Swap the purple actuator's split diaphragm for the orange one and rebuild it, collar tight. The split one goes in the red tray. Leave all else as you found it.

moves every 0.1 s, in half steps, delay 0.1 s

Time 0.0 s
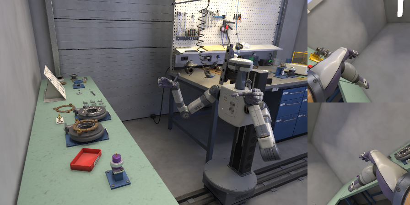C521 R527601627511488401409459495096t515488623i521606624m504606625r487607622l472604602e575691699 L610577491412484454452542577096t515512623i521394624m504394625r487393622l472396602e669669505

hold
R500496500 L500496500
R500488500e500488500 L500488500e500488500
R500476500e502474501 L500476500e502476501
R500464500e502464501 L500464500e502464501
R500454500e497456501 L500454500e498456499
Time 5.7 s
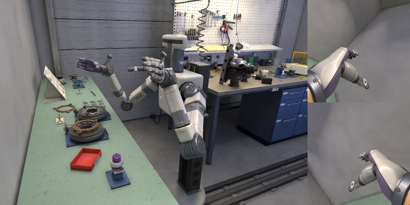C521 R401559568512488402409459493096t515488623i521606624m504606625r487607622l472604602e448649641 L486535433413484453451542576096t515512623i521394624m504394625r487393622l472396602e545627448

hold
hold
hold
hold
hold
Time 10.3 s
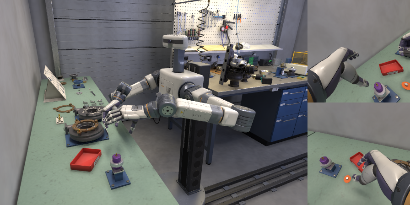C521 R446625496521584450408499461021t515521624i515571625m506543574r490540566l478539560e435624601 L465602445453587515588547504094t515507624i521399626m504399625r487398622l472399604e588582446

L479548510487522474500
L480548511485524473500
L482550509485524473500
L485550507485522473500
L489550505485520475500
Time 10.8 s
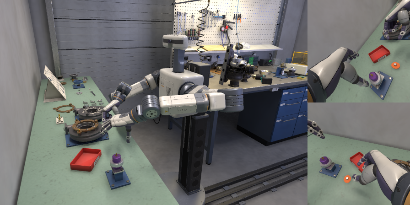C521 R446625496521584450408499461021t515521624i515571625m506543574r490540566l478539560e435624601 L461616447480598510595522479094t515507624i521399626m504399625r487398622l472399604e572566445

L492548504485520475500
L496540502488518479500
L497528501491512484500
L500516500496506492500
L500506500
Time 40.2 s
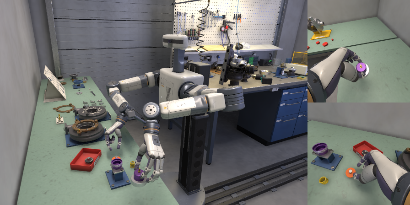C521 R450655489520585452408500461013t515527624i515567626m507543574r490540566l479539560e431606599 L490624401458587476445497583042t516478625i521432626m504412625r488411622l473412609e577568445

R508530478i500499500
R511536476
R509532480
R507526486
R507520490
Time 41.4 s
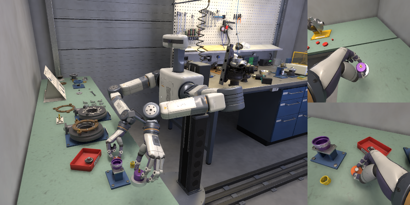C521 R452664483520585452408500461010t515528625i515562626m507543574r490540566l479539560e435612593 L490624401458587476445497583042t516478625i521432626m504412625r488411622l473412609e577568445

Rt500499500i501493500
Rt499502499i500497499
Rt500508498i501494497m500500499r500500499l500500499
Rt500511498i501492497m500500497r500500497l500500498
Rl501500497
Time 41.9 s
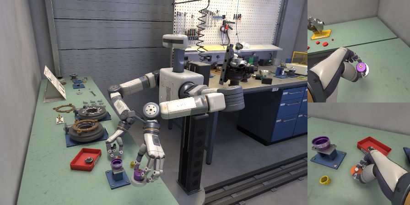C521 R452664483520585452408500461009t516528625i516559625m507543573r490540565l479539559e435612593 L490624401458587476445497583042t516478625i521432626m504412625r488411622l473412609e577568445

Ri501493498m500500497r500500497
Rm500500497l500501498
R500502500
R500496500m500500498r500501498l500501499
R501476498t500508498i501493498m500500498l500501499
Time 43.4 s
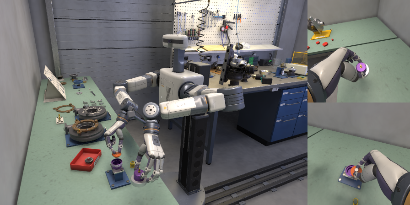C521 R459636451521586453409500459004t515531624i516557625m507545565r490542558l478541553e451596565 L490624401458587476445497583042t516478625i521432626m504412625r488411622l473412609e577568445

R503520482t502511497i502490496m500500498r499501498
R498522499t501510497i501491497
Rt501505499i500495499
Rm500500501r500500501l501499501
hold
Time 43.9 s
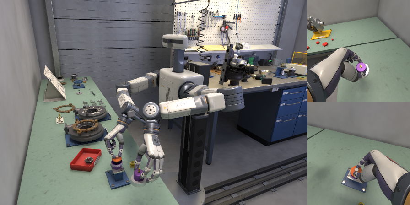C521 R459639449521586453409500459005t516531624i516557626m507545564r489543557l478542552e453598563 L490624401458587476445497583042t516478625i521432626m504412625r488411622l473412609e577568445

Rm500500502r500499502
Rl500500501
hold
R498508499
R497520498
R498524499
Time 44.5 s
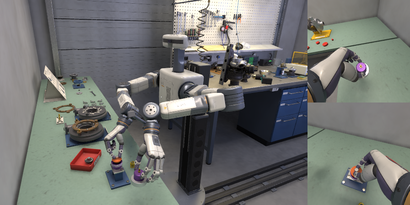C521 R459641448521586453409500459005t516531625i516557626m507545565r490542558l478541553e454599563 L490624401458587476445497583042t516478625i521432626m504412625r488411622l473412609e577568445

R499520502
R499514502
R500514500i501494498l501500500
Rt501508498i501493498
Rt501506498i501494498
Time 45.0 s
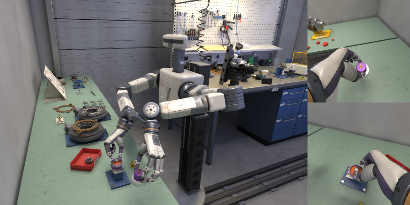C521 R459645449521585453409500459005t516531624i516557626m507545565r490542559l478541553e454601563 L490624401458587476445497583042t516478625i521432626m504412625r488411622l473412609e577568445

Rt501507498i501493497r500500499
Rt501508498i502491497m500500499r500501498l500500499
Ri501492497
Rt500503499i500497499r500501500
Rt500499500i500501500m500500501r500499501l500500501
R501502498t500497500i500503500
Rt500495500i499504500
hold
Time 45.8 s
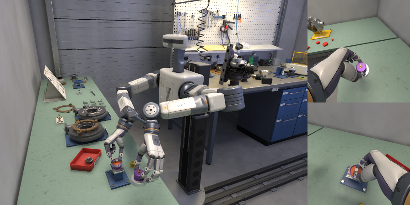C521 R459645449521586453409500459007t516530624i516559625m507545566r490542558l478541553e454601563 L490624401458587476445497583042t516478625i521432626m504412625r488411622l473412609e577568445

R501498498
R500484500i500503500
R499466502500498500500i500504500r500500501
R506462516t499502500m500500502r500499504l500500502
R515470537500496500500m499501503r500499504
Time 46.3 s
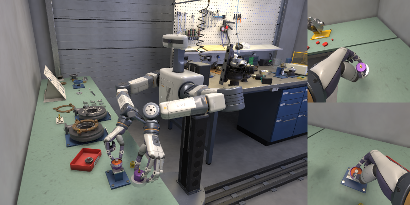C521 R460640450522586453409500458013t516526624i516563625m507545566r490541560l478541554e452597564 L490624401458587476445497583042t516478625i521432626m504412625r488411622l473412609e577568445

R522498556i499501500m499499506r500499504l501498503
R527530570500498500500r500500504l501498503e458522551
R531546575498496499500t500501500m500499504r500500502l500500502
R530548576r500500502l500500502
R529546571501496498500m500500502
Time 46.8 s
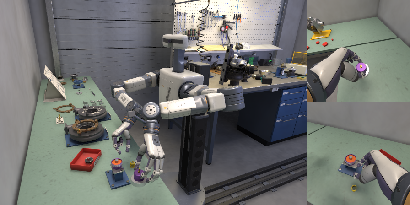C521 R466645466523585453410499456011t515529624i515565625m506543573r490540565l478540557e443600574 L490624401458587476445497584042t516478625i521432626m504412625r488411622l473412609e578568445

R527542560e481538538
R519538535l501500501e495554525
R514532507500498500500e507544505
R506522495
hold
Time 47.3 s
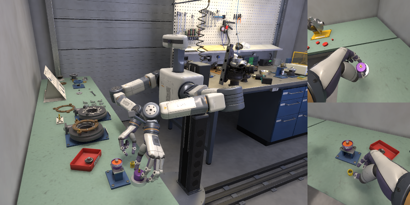C521 R471655476524585453411500454010t515529624i515565625m506543574r490540566l479539559e440612582 L490624401458587476445497583042t516478625i521432626m504412625r488411622l473412609e578568445

R501500498
hold
hold
R504516491t500495500i500505500
R510532482
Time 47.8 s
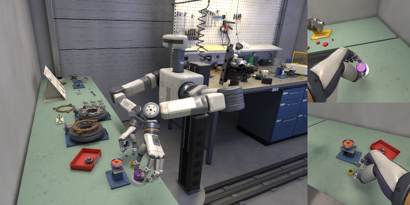C521 R472656475524585453411500454012t515528624i515566625m506543574r490540566l479539559e441612581 L490624401458587476445497583042t516478625i521432626m504412625r488411622l473412609e577568445

R512538479
R511534481
R510526485e518524488
R507518490e513524495
Re507518500
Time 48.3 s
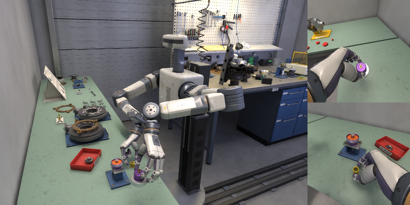C521 R475664470524585453411500454017t515524624i515570625m506543574r490540566l479539559e445618578 L490624401458587476445497583042t516478625i521432626m504412625r488411622l473412609e577568445

R501504498
hold
hold
Rt500505500i500495500
R499502502t500501500i500498500
Rt500505499i500495499m500500499r500500499l500500499
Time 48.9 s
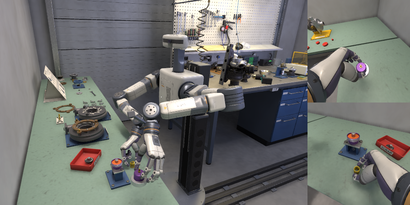C521 R475665470524585453411500454014t515526624i515567625m506543574r490540566l479539559e446619578 L490624401458587476445497583042t516478625i521432626m504412625r488411622l473412609e577568445

R500502500t500504500i500496500m500500501r500500501l500500501
Rt500503501m500500501l500500501
Rt500499501i500500501
Rt500502499i500498499m500500499r500500499l500500499
Rt500508498i501492498m500500497r500500497l500500497
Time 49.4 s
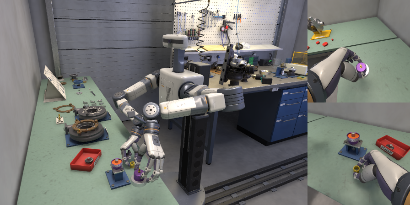C521 R475665470524585453411500454011t515529625i515565626m506543575r490540567l479539560e446619578 L490624401458587476445497583042t516478625i521432626m504412625r488411622l473412609e577568445

Rt500507499i501493499l501500497
Rm500500497r500500497
R500496500m500500497r500500497l501501498
R500490500i500494498m500500497r500500497l500500498
R500474500t501506498m500500497r500500497l500500498
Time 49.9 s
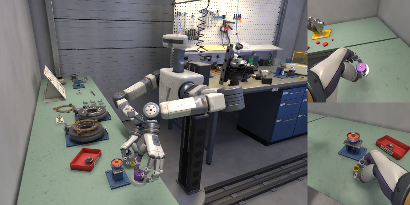C521 R475665470524585453411500454008t515530625i516563626m506543570r490540563l479540556e446619578 L490624401458587476445497583042t516478625i521432626m504412625r488411622l473412609e577568445

R498458499m500500497l500501498
R492440490500498500500t501507498i501494498m500500497r500501498
R484428477r500501498l500501498
R472428459m500501498
R461434447500498500500t500508498i501493498m500501498r500501498
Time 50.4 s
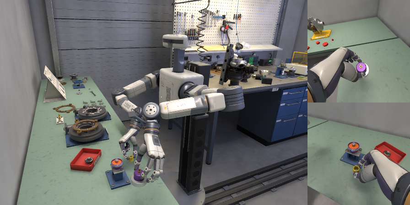C521 R472650467524585454412500453008t515530624i515562625m507544566r490541559l478541553e445609574 L490624401458587476445497583042t516478625i521432626m504412625r488411622l473412609e577568445

R458440442e516448467
R456442440500498500500r500501499l500501499e519438465
R461452444t501509498i501492498m500500499r500501499
R465466452t501510497i501490497
R479494471t502511497i502489497
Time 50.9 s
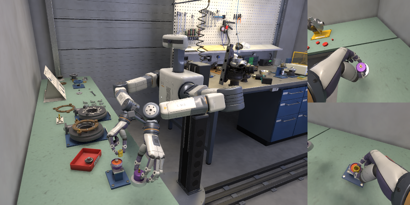C521 R461636451525585455412500452008t515531624i515563625m507545564r490542557l478542551e451597566 L490624401458587476445497583042t516478625i521432626m504412625r488411622l473412609e577568445

R492516490499498502500t501512497i502488497r499501499
R500520500i502488496
hold
hold
hold
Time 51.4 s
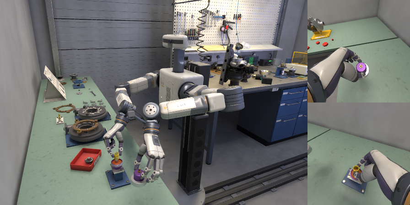C521 R459638449525585454413500451007t515531624i515562625m507545563r489543556l478542551e452599565 L490624401458587476445497583042t516478625i521432626m504412625r488411622l473412609e577568445

R499514502
R498526503
R498526503
R501518503
R502508501
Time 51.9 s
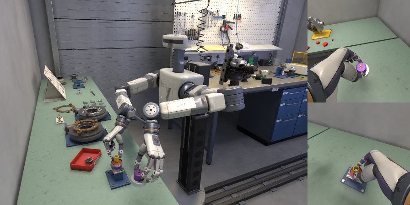C521 R459642449525585454413500451007t515531624i515562625m507545563r489543556l478542551e451601565 L490624401458587476445497583042t516478625i521432626m504412625r488411622l473412609e578568445

R500502500
hold
hold
Rt501510497i501492498
R500498500t500503499i500497499
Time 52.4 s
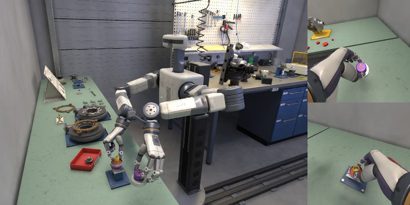C521 R459643449525585454413500451007t515531624i515562625m507545563r489543556l478542551e451601565 L490624401458587476445497583042t516478625i521432626m504412625r488411622l473412609e578568445

Rt500499500i500501500
Rt500497500i500503500
R500498500t500495500i500504500
R500494500t500494500i500505500m500500502r500498503l501498503
R502478501498502499500t500496500m500500506r500499503l500499503
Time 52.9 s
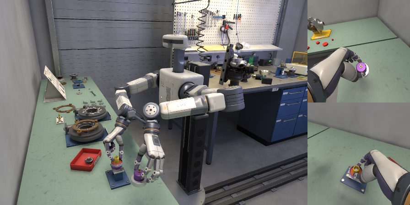C521 R459642449525585454413500451013t515527624i515565625m507545563r489543556l478542551e451601565 L490624401458587476445497583042t516478625i521432626m504412625r488411622l473412609e578568445

R501460503t500499500m500500507r500498506l500498505
R495448518500504500500m500500506r500500504l500499503
R489450541500506500500m500500502r500500504l500500503 L498498503
R481466567m500500502r500500502l501500502 L489500516500504500500
R475482585498504499500m499500502r500500502 L477502533500508500500
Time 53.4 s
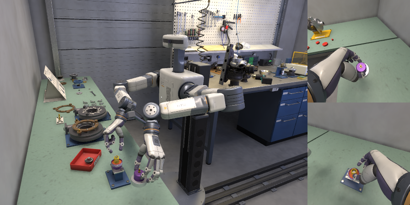C521 R458632453524585453411499454018t515524624i515569625m507544571r490541563l478540557e448596569 L490624401458587476445497583042t516478625i521432626m504412625r488411622l473412609e577568445

R471490594499506497500r500500502l501500501 L464504553500512500500
R473494596m500500502l500500501e450504580 L455506566500514500500
R474494594500504500500r500499501e456506584 L450506572500516500500
R474494594500506500500e462504583 L449508574500518500500e454470503
R476492588m500500501l501499501 L451506571500518500500
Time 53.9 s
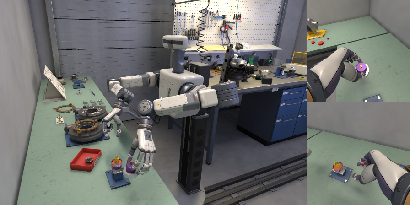C521 R450628480522584451409499458018t515524624i515570625m506544574r490541566l478540559e431595594 L479625417455587481456497590042t516478625i521432626m504412625r488411622l473412609e568561446

R479496580501504498500 L458508564501516498500
R484494559 L467502548502512501500
R489498541 L478504531502506501500
R495498518500500500500 L490502515500504500500
R499500504
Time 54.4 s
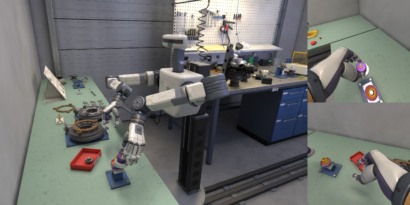C521 R446627497521584450408500461017t515524624i515570625m506544574r490540566l479539560e427595608 L470627431454587486466497594042t516478625i521432626m504412625r488411622l473412609e560557447

hold
hold
hold
hold
L490500522
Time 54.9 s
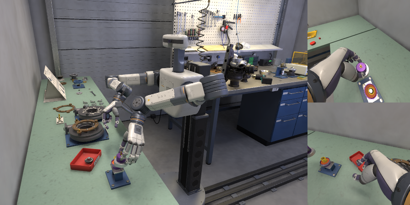C521 R446627497521584450408500461017t515524624i515569625m506544574r490540566l479539560e427595608 L470627431454588486467497594042t516478625i521432626m504412625r488411622l473412609e560557447

L478502546
L467506569
L463514579
L473532557
L489550524
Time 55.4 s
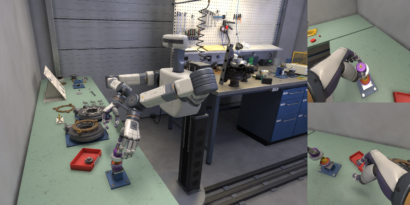C521 R446627497521584450408500461017t515524624i515569625m506544574r490540566l479539560e427595608 L462629446454587486467497594042t516478625i521432626m504412625r488411622l473412609e545552451

L498552506
L500544500
L500530500
L500518500
L501512498
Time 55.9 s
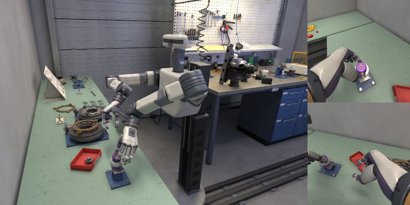C521 R446627497521584450408500461017t515524624i515569625m506544574r490540566l479539560e427595608 L462640448453587486467497594042t517479625i521432626m504412625r488411622l473412609e540556450

hold
L501510498
hold
hold
L501502498
L501498498
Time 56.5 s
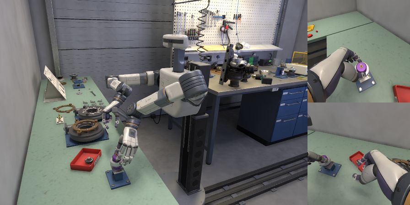C521 R446627497521584450408500461017t515524624i515569625m506544574r490540566l479539560e427595608 L462640448453587486467497594042t517479625i521432626m504412625r488411622l473412609e540556450

hold
L500502500
L500508500
L500512500
hold
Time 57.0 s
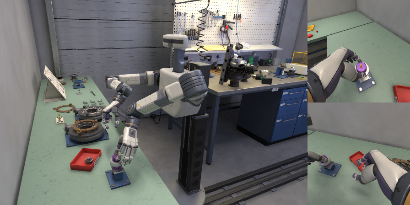C521 R446627497521584450408499461017t515524624i515569625m506544574r490540566l479539560e427595608 L462640448453587486467497594042t517479625i521432626m504412625r488411622l473412609e540556450

hold
L501504498
L501498498
hold
L500502500
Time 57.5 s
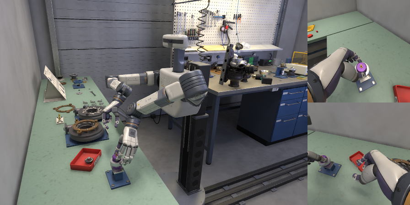C521 R446627497521584450408500461017t515524624i515569625m506544574r490540566l479539560e427595608 L462640448453587486467497594042t517479625i521432626m504412625r488411622l473412609e540556450

L500508500
L501512498
hold
hold
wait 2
L500502500
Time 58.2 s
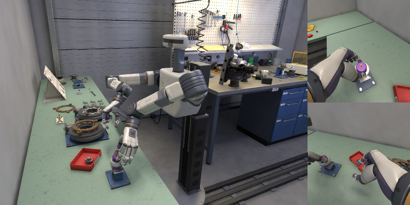C521 R446627497521584450408499461017t515524624i515570625m506544574r490540566l479539560e427595608 L462640448453587486467497594042t518479625i521433626m504412625r488411622l473412609e540556450

L501498498
hold
L500502500
L500508500
L501512498
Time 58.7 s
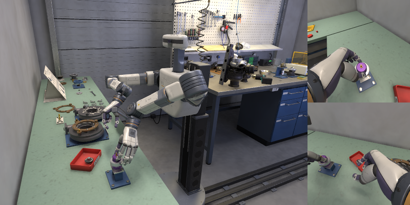C521 R446627497521584450408500461017t515524624i515569625m506544574r490540566l479539560e427595608 L462640448453587486467497594042t517479625i521432626m504412625r488411622l473412609e540556450

hold
hold
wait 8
Lt500485497i499500500
Lt500493499i499500500
L499508497502500497500t500501500i500501500
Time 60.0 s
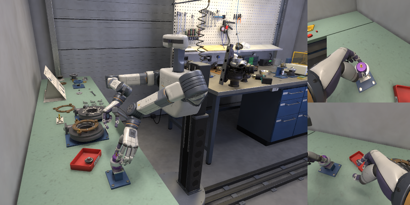C521 R446627497521584450408500461017t515524624i515569625m506544574r490540566l479539560e427595608 L462640448453587486467497594042t518478625i521430626m504412625r488411622l473412609e540556450

L498506496504502488500t500504500i501500500m500497500r500497500l500498499
L497502498505504479500t500505500i501498500m500495500r500495500l500496499
L494500498506506470500t499513500i500482499m500489500r500489500l499490496
L491502499507508466500t498514500i499476499m500493500r500493500l499492497
L491506499508510464500t498509500i499485499m500499500r500499500l500498499
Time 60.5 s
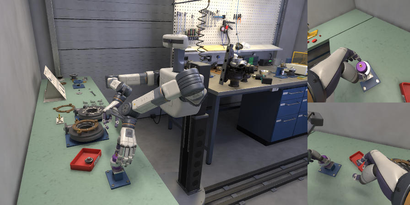C521 R446627497521584450408500461017t515524624i515569625m506544574r490540566l479539560e427595608 L462642447472596492470499596068t517492625i521415626m504402625r487401622l472403606e535554453

L491510499509508465500t498503500i500497500m500506500r500506500l500504502
L488514499508508467500m500508500r500508500l500506503
L488516496507508468500m500507500r500507500e462522505
L495512482504504481500e485534490
L503510468500502493500e509526484
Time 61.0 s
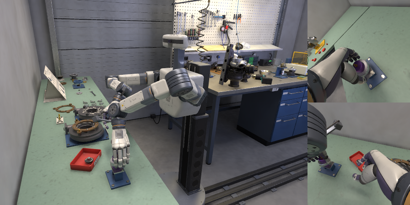C521 R445627497521584450408500461017t515524624i515569625m506544574r490540566l479539560e427595608 L460645446500600500477500597069t515495625i521411626m504411625r488411622l472409609e526558455

L518504474500504500500
L530502484499508502500t500494500
L535502481499510502500t498489501
L532502468500510500500t498486501
L520502458500510500500t501485501
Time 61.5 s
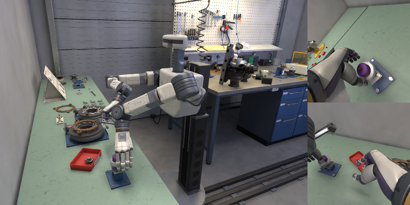C521 R446627497521584450408499461017t515524624i515570625m506544574r490540566l479539560e427595608 L467646441500600501484499599076t510503623i521411626m504412625r488411622l472409609e535559451

L505502455499510502500t505484501
L488500458499508502500t509486501
L475500463499508502500t510491500
L462502474499510502500t510497500
L457502485499510502500t509502500
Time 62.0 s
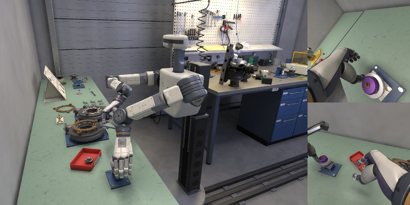C521 R446627497521584450408500461017t515524624i515569625m506544574r490540566l479539560e427595608 L464646431500600501494499600057t513484624i521411626m504412625r488411622l472409609e537561449

L454502500499510502500t508506501
L457502514499510502500t505508501
L462502527500510500500t503511501
L472502537500510500500t500513500
L488502543499510502500t497514500
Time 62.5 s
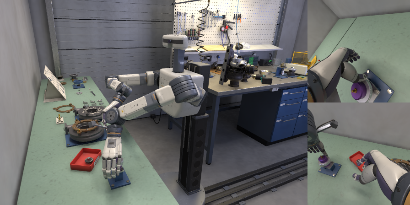C521 R446627497521584450408500461017t515524624i515569625m506544574r490540566l479539560e427595608 L454646433500600501502499600059t523486625i521411626m504412625r488411622l472409609e530561451

L501502544497510501500t494513499
L516502540500512500500t492511499
L527500531500512500500t490508499
L536500515500512500500t488503499
L539500503500512500500t487498500
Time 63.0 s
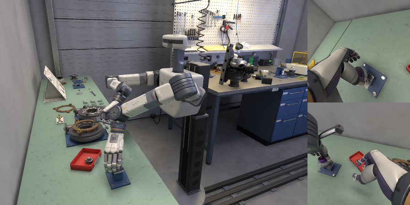C521 R446627497521584450408500461017t515524624i515569625m506544574r490540566l479539560e427595608 L457646443500600500513500599078t521504623i521411626m504412625r488411622l472409609e532559451

L538500487500512500500t488494500
L531500473500510500500t490491500e542496488
L518500464499510502500t495489500
L504500459501510503500t500489501
L491500460502510501500t505490501
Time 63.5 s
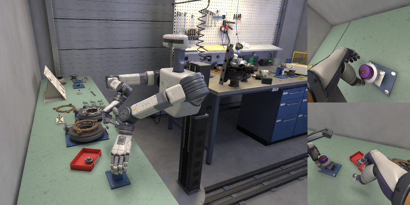C521 R446627497521584450408499461017t515524624i515569625m506544574r490540566l479539560e427595608 L464646438500600500522500598073t505499623i521411626m504412625r488411622l472409609e541558449

L478500465500510500500t507492501
L465500476499510502500t509493501
L456500487499510502500t510496501
L453500501502510501500t511500501
L455502515502510501500t511503501
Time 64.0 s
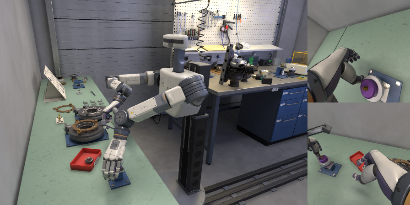C521 R446627496521584450408500461017t515524624i515569625m506544574r490540566l479539560e427595608 L456646431501600500532500595059t511486624i521411626m504412625r488411622l472409609e538560449

L463502528499510502500t509507501
L473502539499510502500t507510500
L487504544499510502500t503512500
L501504544500510500500t499513500
L516502540500510500500t495513499
